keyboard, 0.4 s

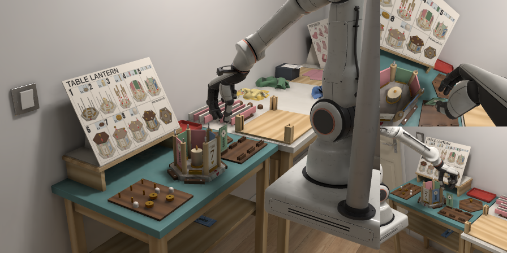R 98 549 1553, 1 100 0, -54 1 84, 28, tips 21 42 177, 34 91 178, 9 91 178, -14 57 94, -31 55 85. Base. Camera 720, -1 35 94, 100 3 0

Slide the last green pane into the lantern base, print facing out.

> d3 f3 w8 q10
